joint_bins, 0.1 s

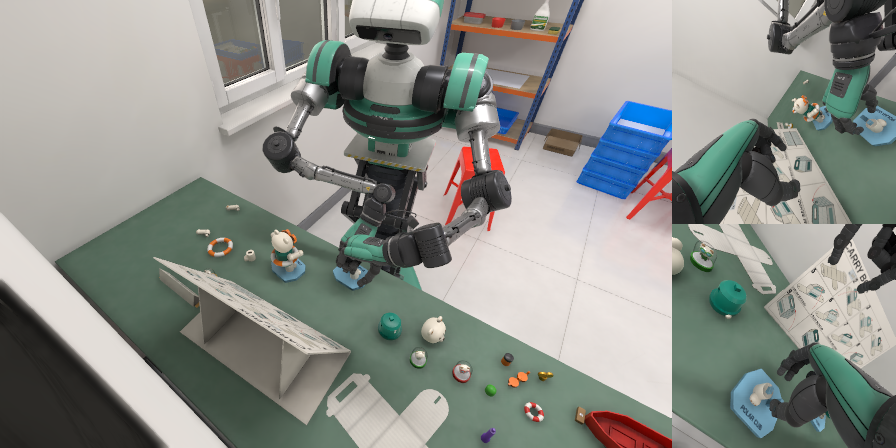R joints 64 11 -93 98 23 -101 89, 413 39 896, 0 -22 -97, 99 -11 2, 36, tips 15 21 124, 24 72 125, 6 72 125, -10 40 66, -21 39 59. L joints 55 23 -31 69 91 -88 -86, 555 82 1043, 20 -32 -92, 32 91 -25, 31, tips 15 -15 124, 15 -78 126, 6 -44 74, -10 -40 66, -22 -39 59. Torso joints 341. Base. Camera 983 248 1619, -66 -31 -68, -40 92 -2

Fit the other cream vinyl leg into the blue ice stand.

128 128 128 128 128 128 128 96 128 128 128 128 128 128 128 128 128 128 128 128 128 128 128 128 128 128 128 128 128 128 82 128 128 128 128 128 128 128 128 128 128 128 128 128 128 128 128 128 128 128
